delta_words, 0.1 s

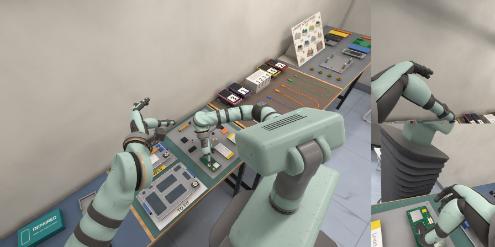R 70 882 570, 35 93 -13, -22 -5 -97, 40, tips 13 4 97, 13 75 98, 5 37 62. L -101 379 399, 54 37 75, 73 24 -64, 81, tips 13 10 103, 18 -89 104, 3 -89 105. Base. Camera 942, -5 73 68, 100 7 0

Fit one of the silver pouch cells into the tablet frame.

R right 18 down 1 away 22 tipnear 1 cw 9 tipright 2 open 1t500500500i500500500m500500500 L right 0 tipaway 0 B500500500
